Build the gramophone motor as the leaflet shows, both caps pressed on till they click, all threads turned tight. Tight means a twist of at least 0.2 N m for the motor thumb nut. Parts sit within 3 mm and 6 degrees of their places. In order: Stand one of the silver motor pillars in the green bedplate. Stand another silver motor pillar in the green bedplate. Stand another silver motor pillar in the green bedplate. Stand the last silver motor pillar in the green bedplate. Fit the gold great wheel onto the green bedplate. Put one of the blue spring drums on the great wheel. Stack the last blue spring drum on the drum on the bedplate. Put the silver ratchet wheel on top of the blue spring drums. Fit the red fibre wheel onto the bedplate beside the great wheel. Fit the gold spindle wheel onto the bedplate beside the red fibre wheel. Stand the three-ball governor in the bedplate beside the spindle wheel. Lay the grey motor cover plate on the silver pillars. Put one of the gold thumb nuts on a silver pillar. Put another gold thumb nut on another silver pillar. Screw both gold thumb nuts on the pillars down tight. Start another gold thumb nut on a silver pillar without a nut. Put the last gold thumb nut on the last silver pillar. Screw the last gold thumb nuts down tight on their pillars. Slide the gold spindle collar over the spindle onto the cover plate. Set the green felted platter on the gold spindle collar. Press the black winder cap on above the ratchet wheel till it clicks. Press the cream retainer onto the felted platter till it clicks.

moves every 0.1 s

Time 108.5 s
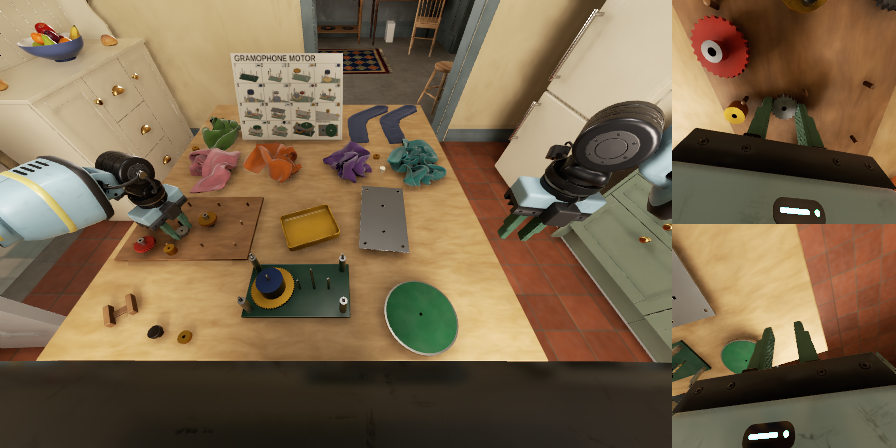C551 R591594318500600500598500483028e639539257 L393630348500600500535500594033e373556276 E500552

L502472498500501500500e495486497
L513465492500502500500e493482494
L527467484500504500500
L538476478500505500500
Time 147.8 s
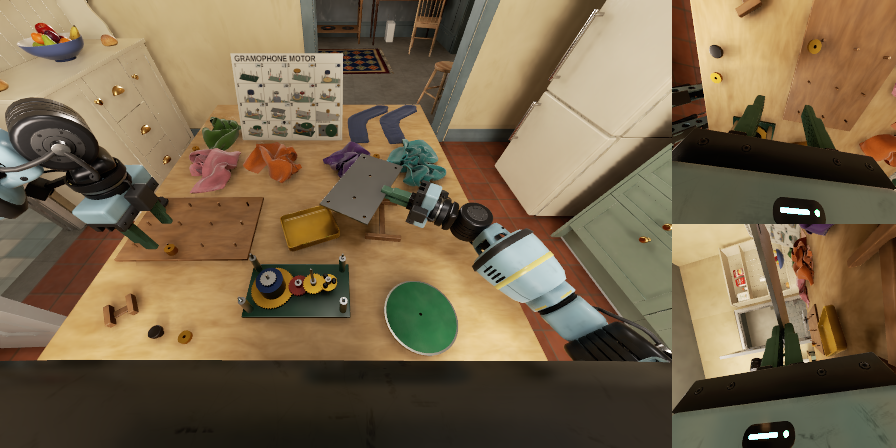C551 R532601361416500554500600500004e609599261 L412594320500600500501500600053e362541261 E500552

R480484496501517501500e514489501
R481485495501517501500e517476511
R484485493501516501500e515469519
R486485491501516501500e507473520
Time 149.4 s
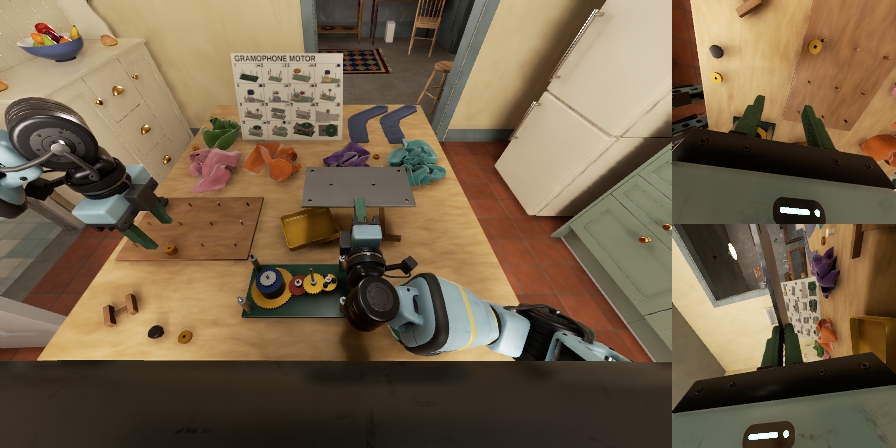C551 R515588337501499600500600501004e588604271 L412594320500600500501500600053e362541261 E500552

hold
hold
hold
B496504500
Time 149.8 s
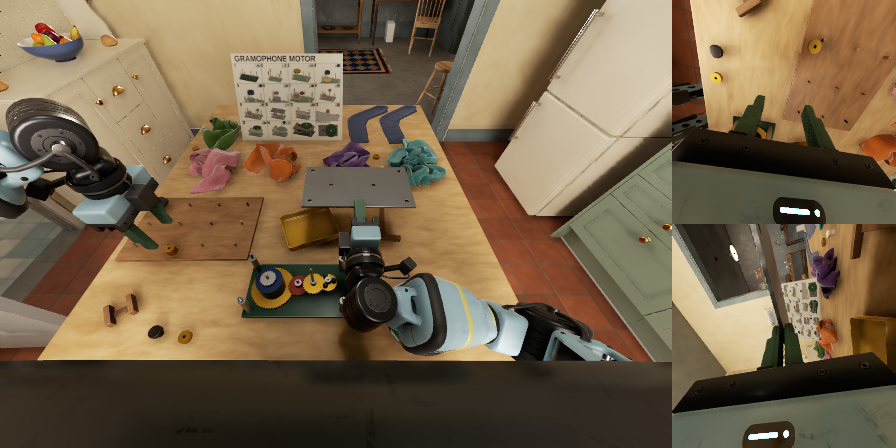C551 R515588337502499600500600501004e589604271 L412594320500600500501500600053e362541261 E500552

B488510500
B479516500
B472522500
B466528500
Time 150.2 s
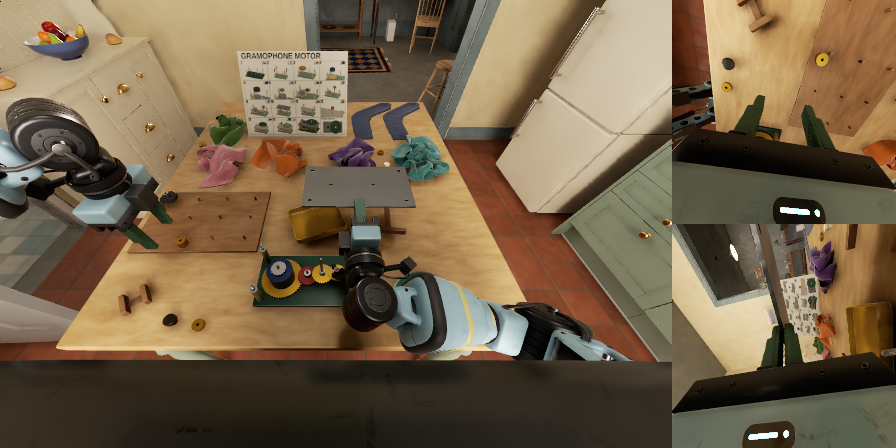C551 R515588337502499600500600501004e588604271 L412594320500600500501500600053e362541261 E500552

B461531500
B458533500
B458534500
B459533500
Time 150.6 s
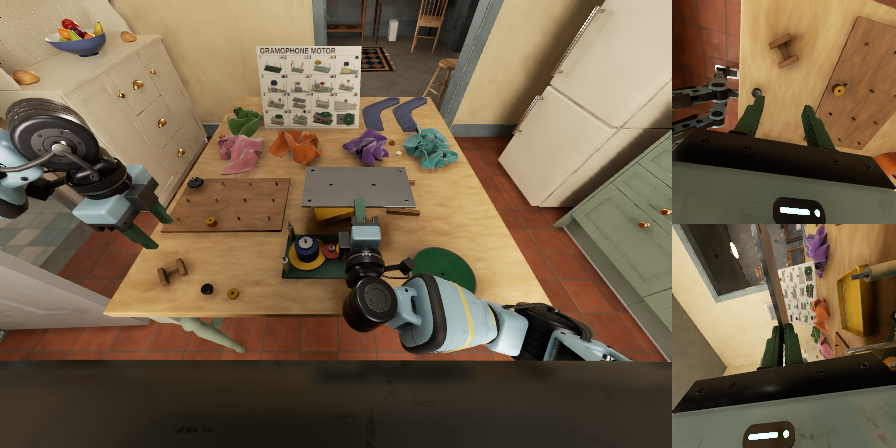C551 R515588337502499600500600501004e589604271 L412594320500600500501500600053e362541262 E500552

B461530500
R501499501502500500500 B466527500
R501499500 B472522500
R501500501 B479517500
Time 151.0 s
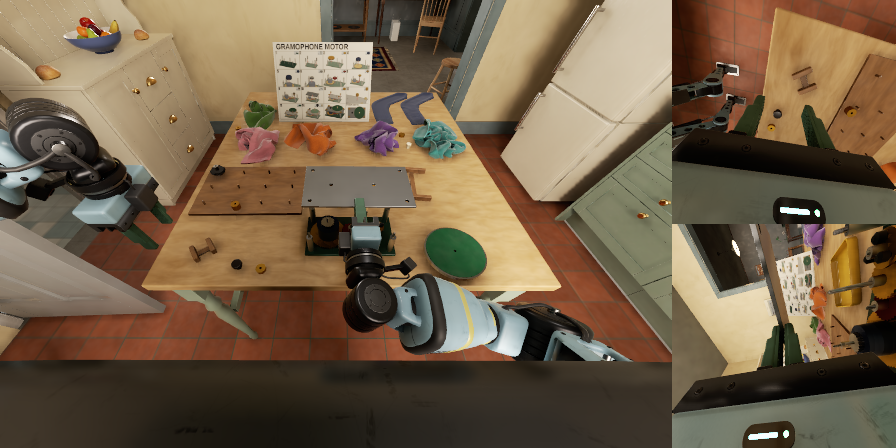C551 R515588337502498600500600502004e589604272 L412594320500600500501500600053e363541262 E500552

B487510500
hold
hold
hold
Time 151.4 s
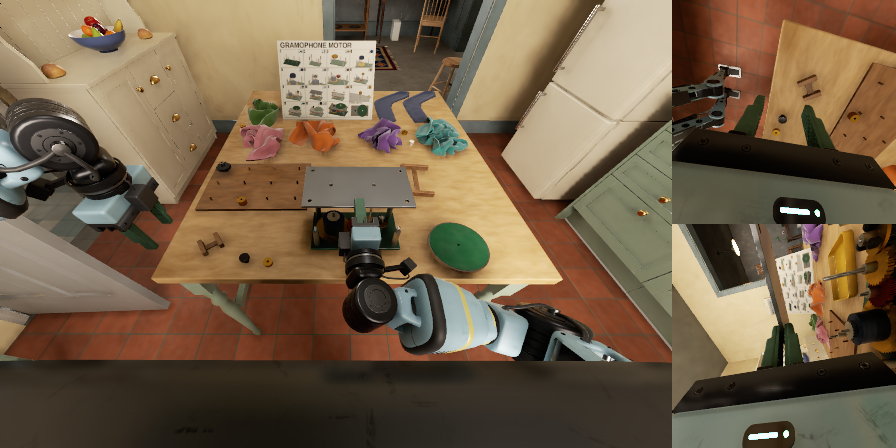C551 R515588337502498600500600502004e589604271 L412594320500600500501500600053e362541261 E500552

hold
hold
hold
hold
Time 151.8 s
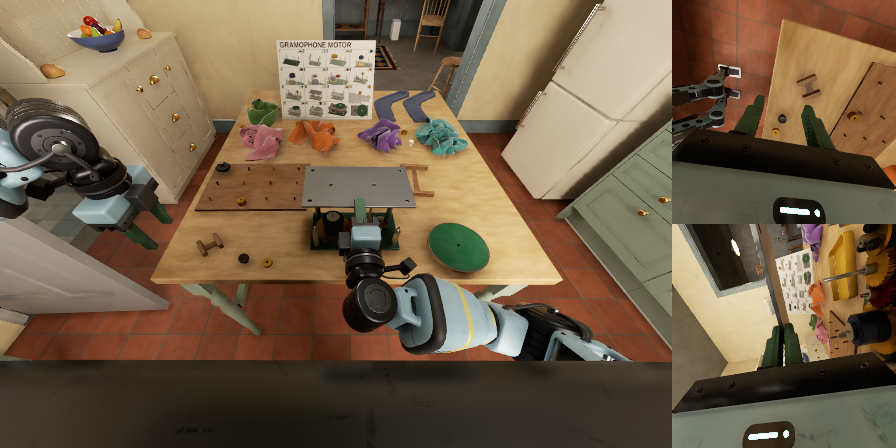C551 R515588337502498600500600502004e589604271 L412594320500600500501500600053e362541261 E500552

R500501500
R500510500
R500520499
R501524499
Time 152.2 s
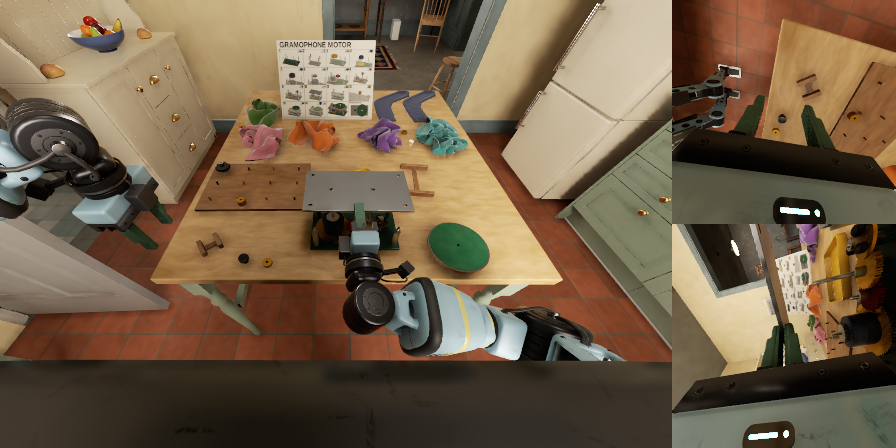C551 R515593337502498600500600502004e589605269 L412594320500600500501500600053e362541261 E500552

R501523500
R501514500
hold
R500499499
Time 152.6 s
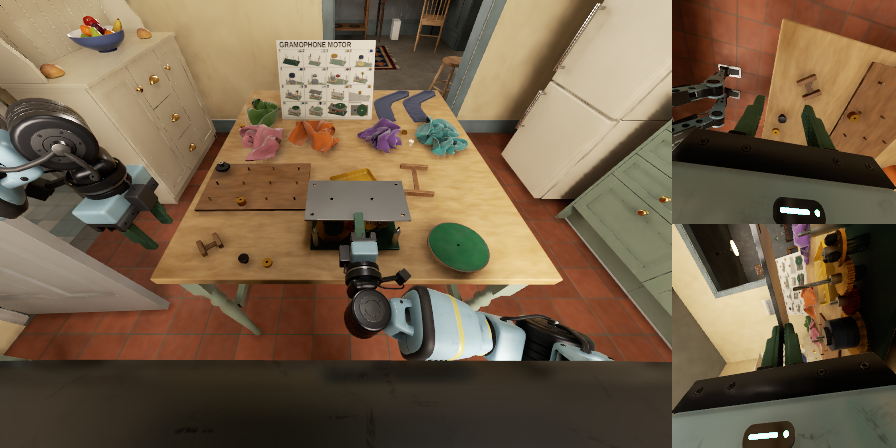C551 R515599337501498600500600502004e590607267 L412594320500600500501500600053e362541261 E500552

hold
R500500500e501498503
R501506500500500500500
R502512501499500499500
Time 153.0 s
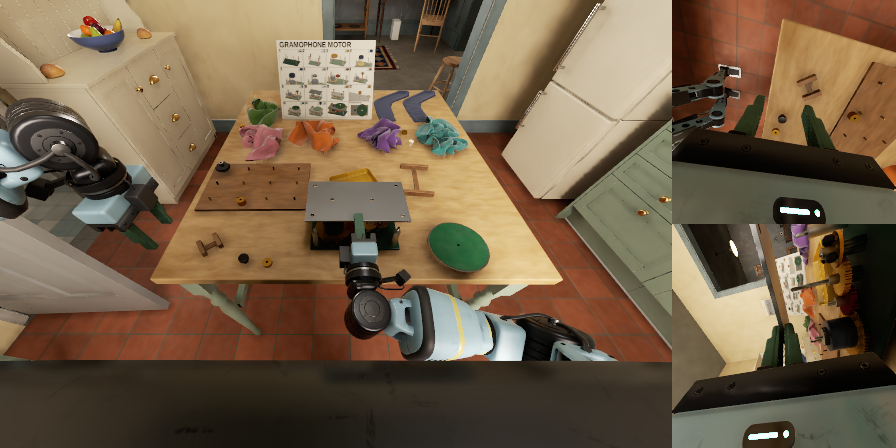C551 R515601337502499600500600501004e590607267 L412594320500600500501500600053e362541261 E500552

R501512500
R500509500
R500510500
R500512500
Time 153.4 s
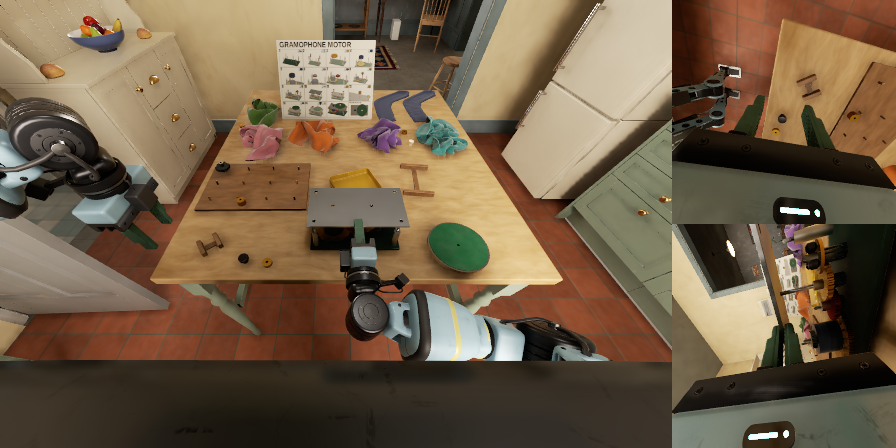C551 R516606337502500600501600500004e590608265 L412594320500600500501500600053e362541261 E500552

R500511499
R499509499
R499508500
R500508500e500499500
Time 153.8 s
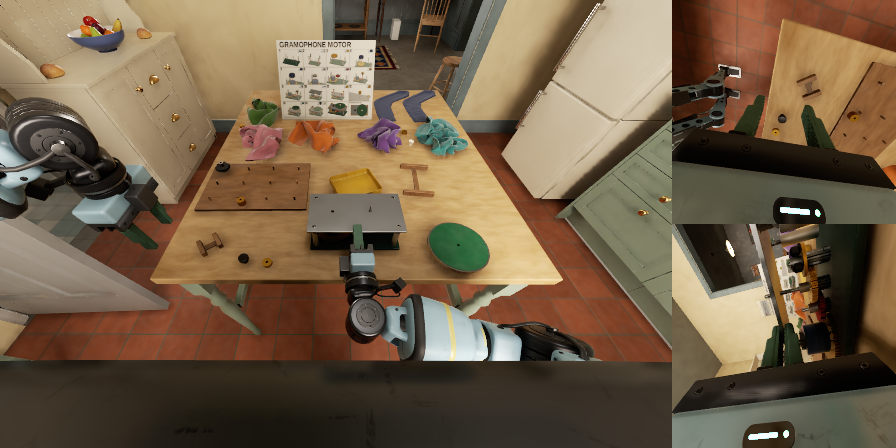C551 R515611337502500600501600500004e589609264 L412594320500600500501500600053e362541261 E500552

R501509500e500499500
R501509500e500501499
R500507499
hold
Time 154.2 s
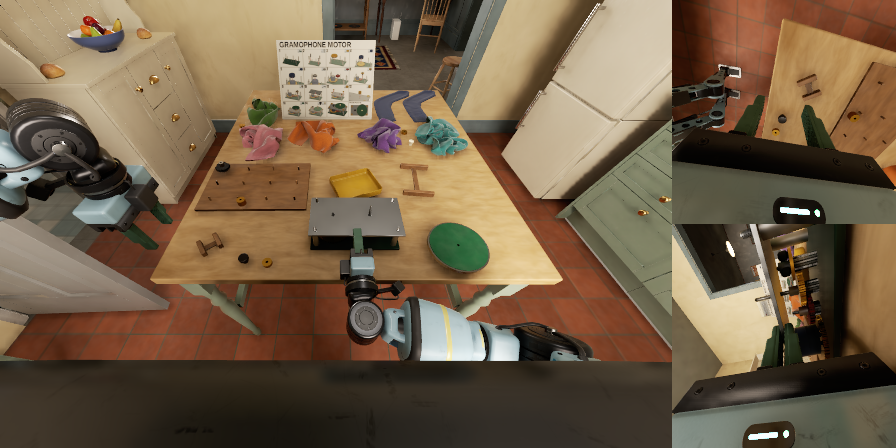C551 R516615337502499600500600501004e589609264 L412594320500600500501500600053e362541261 E500552

hold
hold
R499501500499500500510
R499501500499500500508
hold
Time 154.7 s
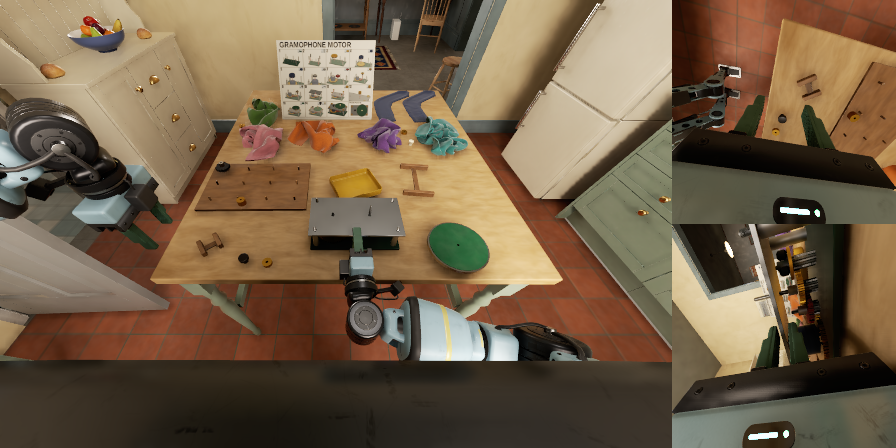C551 R515615337502500600500600500014e589609264 L412594320500600500501500600053e362541261 E500552

hold
hold
hold
R501499490 L500490502
R501498480 L500481506500499500500
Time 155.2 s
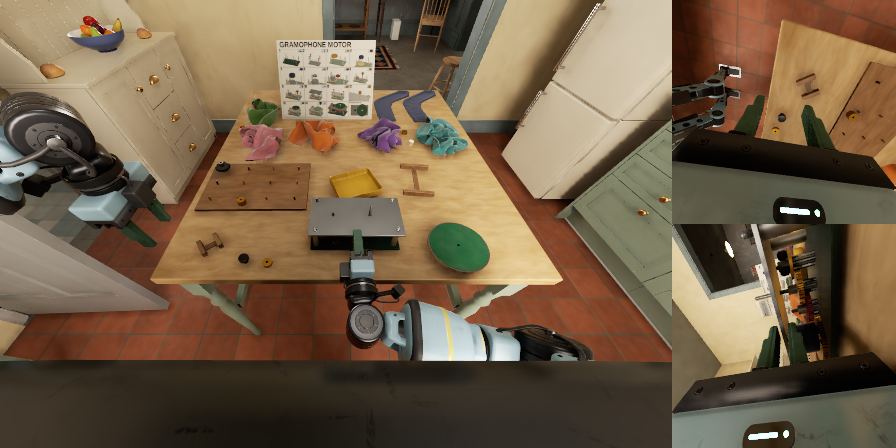C551 R516615334502500600500600500012e590609263 L412591321500600500501500600053e363541261 E500552

R500491478 L500483512501495498500
R500482483 L499492518502489496497
R501468492e503495506 L499502525503486496500
R501458500501499500500e503491513 L499509530504485496500
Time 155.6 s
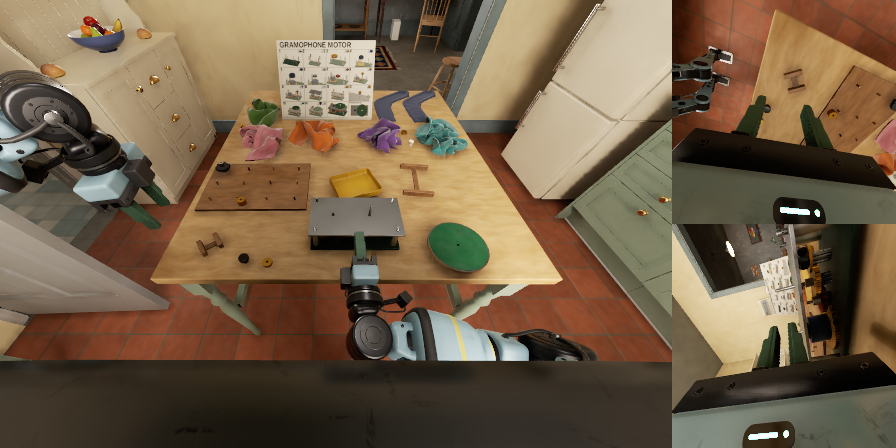C551 R516604328501500600500600500012e591610262 L412589330504600504484497599050e364540265 E500552

R502462505503495499500e511487513 L499512532504484495500
R503474507504491498503 L498512532504484495497
R504480510506487498500 L499511532504484495500
R504482512507484498500 L499512532504484495500
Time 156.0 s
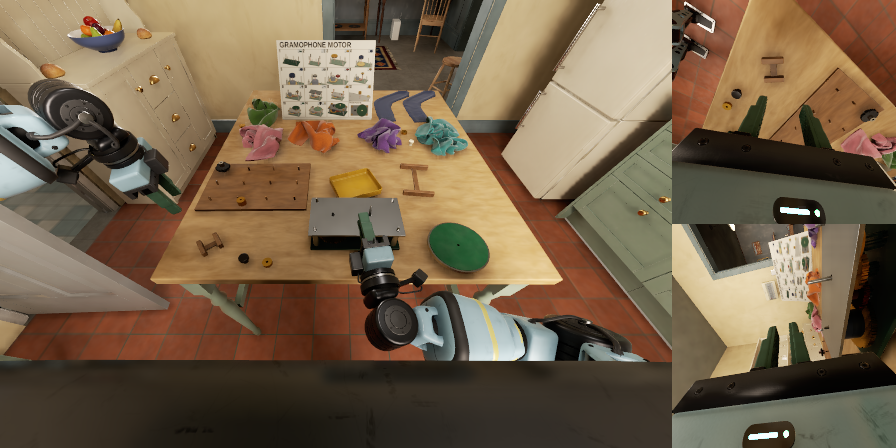C551 R517593332486493599503600507015e599603266 L411595344510599510460495592047e368542270 E500552

R505483513508483497500 L498512533504484495500
R505485513507483497500 L498512532504484495500
R506489513506483496500 L498512532504484495500
R506492512504483494504 L498512532504484495496e511503514
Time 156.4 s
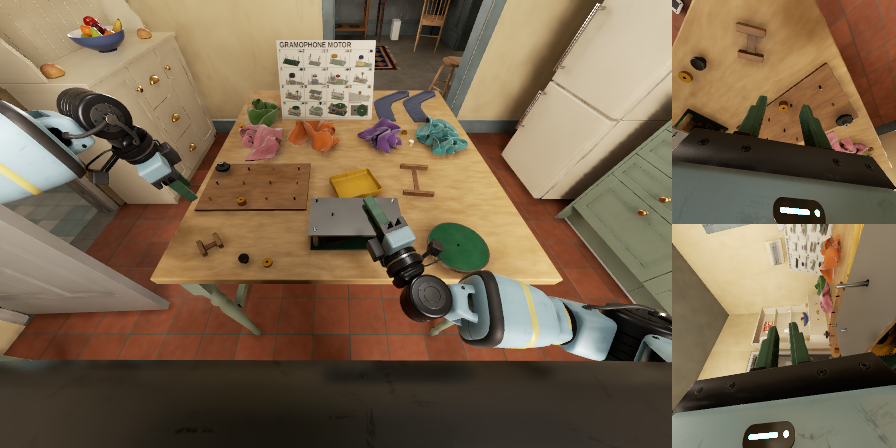C551 R519587338461486591505598518015e613591266 L411600358515597518439494579047e372546276 E500552

R507495511502483492500 L498512532504484495500
R508497510501483491504 L498511533505484495495
R508499510501483491500 L498512532504484496500
R508500510501484491500 L497512532504483496500
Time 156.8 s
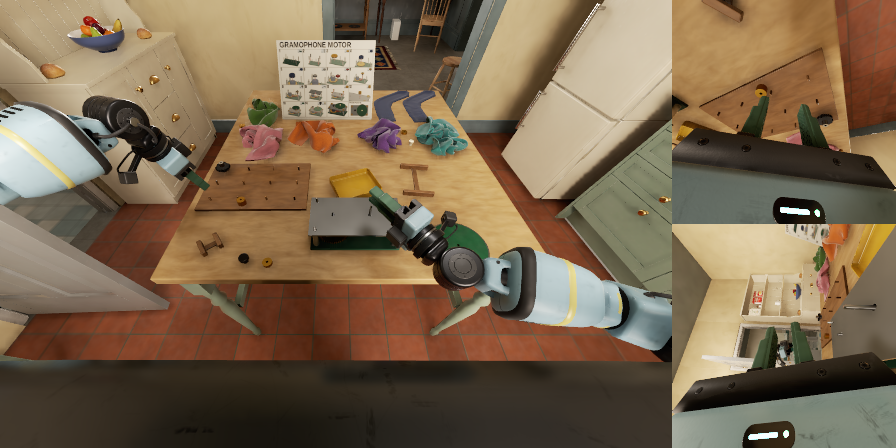C551 R523585342438491578513597522020e624579265 L410605372516595527421496561042e378548283 E500552

R510502510499486489500 L498511533504484495500
R512504511497487487504 L498511533504484495497
R514505511495488486500 L498511531504484495500
R515506511495489485500 L498510528504486496500
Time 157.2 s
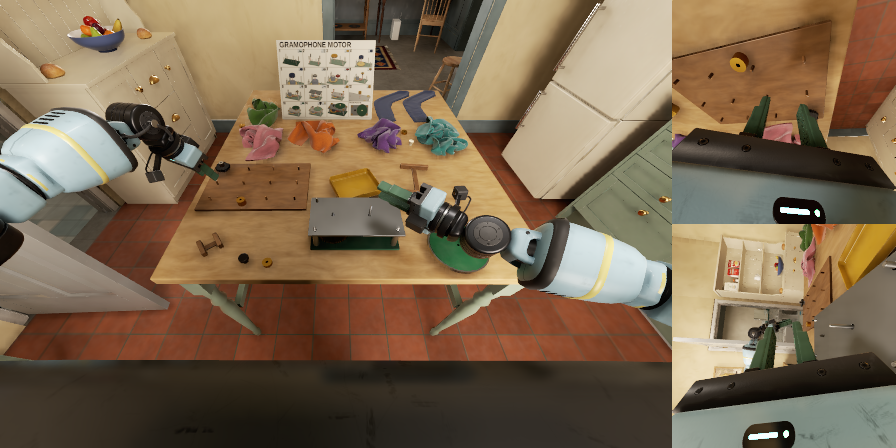C551 R528587347424508565527594521024e629570264 L409610386515592536409500540039e387552290 E500552

R515506511495490485500 L498506517503492498500
R515507511494490485500
R518508511493493485500e501468510 L499499501501499500500
R521509513492496484504e500465510
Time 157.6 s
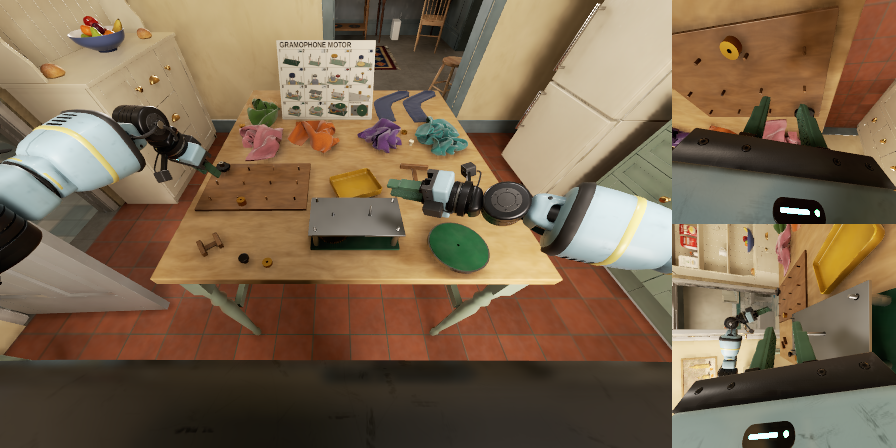C551 R535590352421531553545588516026e631557268 L409611389515591538407500536039e390553292 E500552

R523510514492498483500e497466511
R523510513491498483500
R524511513491499483500
R524511513491499483503
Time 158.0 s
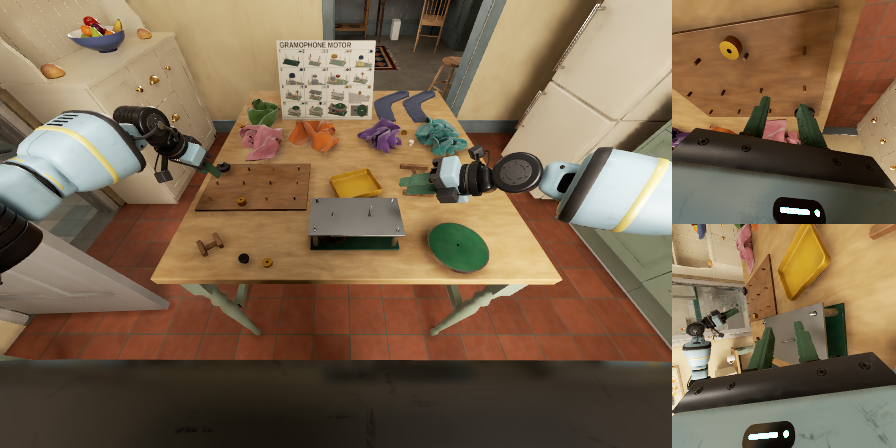C551 R546595357431556545565575507031e629544273 L409612389515591538407500536039e390553292 E500552

R525510513492502483500
R525511513492504484500
R526511513491506484500
R527512512491506484500e487481512
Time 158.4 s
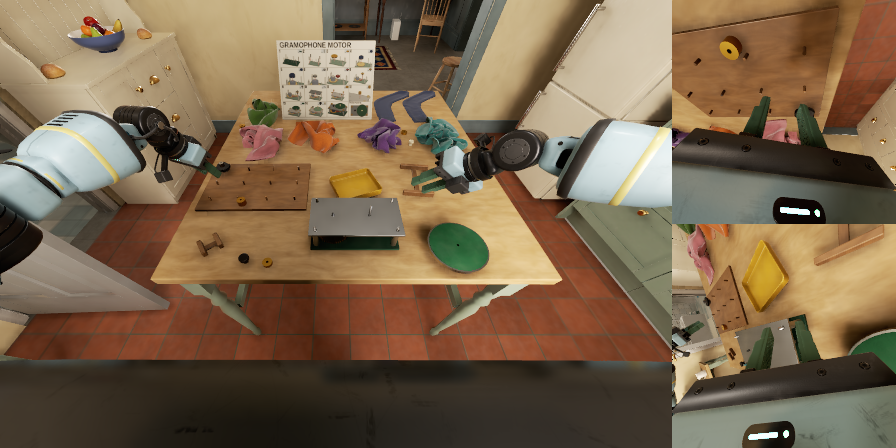C551 R557599363449576540581558493031e625537277 L409612389514591538407500536039e390553292 E500552

R526512512492506484500 L500500500
R526513511492506484504
R526514511492508485500
R527515510492510486500
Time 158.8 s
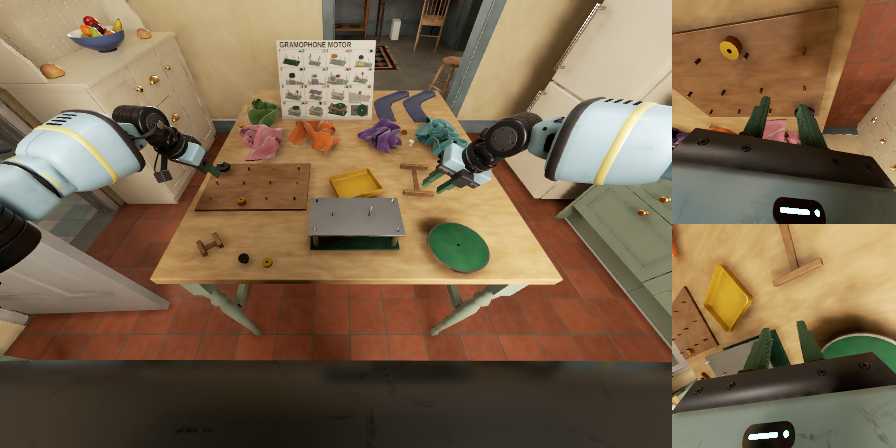C551 R568605367472590533590537477035e618531283 L409611389515591538407500536039e390553292 E500552

R526516510493511486500
R526517510493511486500e482505515
R526518510493511487500e482508514
R526519509493511487503
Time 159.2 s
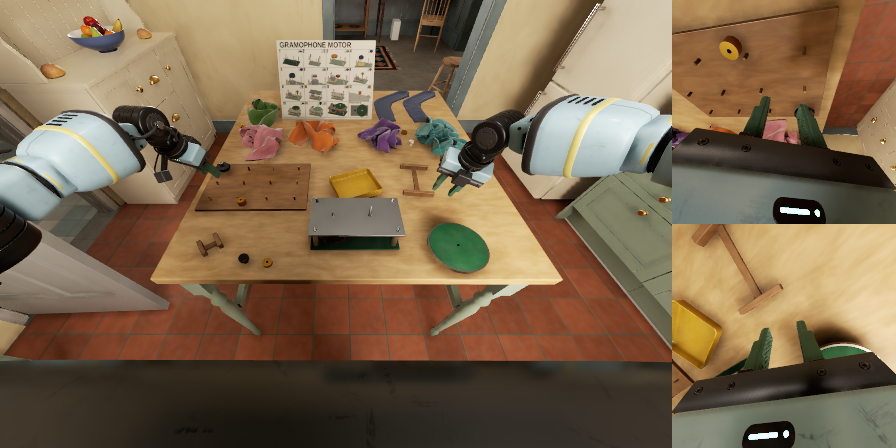C551 R580613371495597525590515459035e611533289 L409612389515591538407500536039e390553292 E500552

R524518508494511487500
R521515507494510488500e480515513
R513509504496506493500
hold
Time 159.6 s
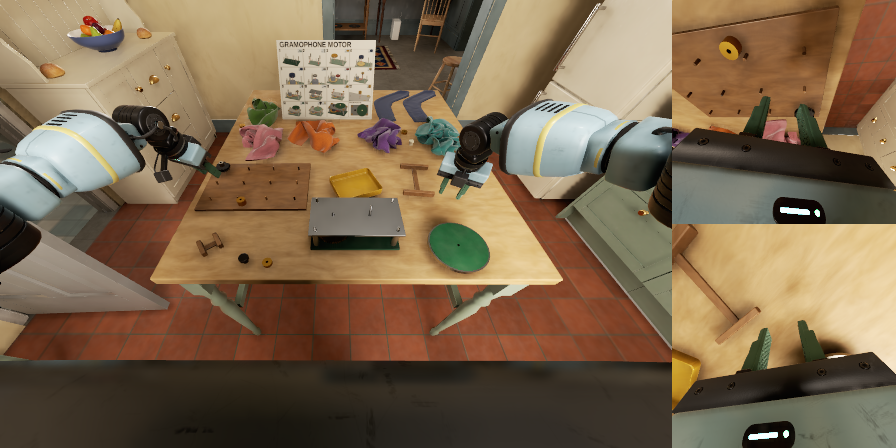C551 R587618373510598517586500448038e603538294 L409611389515591538407500536039e390553292 E500552

hold
hold
hold
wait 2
B501500500
